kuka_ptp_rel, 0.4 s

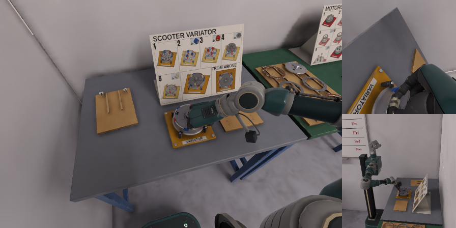R joints 83 85 -99 130 101 -38 -63, 399 -184 81, 36 3 -93, 1 100 3, 5, tips 15 33 124, 15 61 125, 7 45 64, -10 42 57, -22 41 52. Torso joints 662. Base. Camera 124 -24 556, 59 -15 -79, -25 -97 0

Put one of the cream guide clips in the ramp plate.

GRIP(2.7)
SET_thumb({thumb_x -1.1, thumb_y -8.0, thumb_z 2.3})
SET_index({index_x -1.0, index_y 8.7, index_z 3.0})
SET_ring({ring_x 0.2, ring_y -0.3, ring_z -0.1})
SET_little({little_x -0.3, little_y -1.1, little_z 1.0})
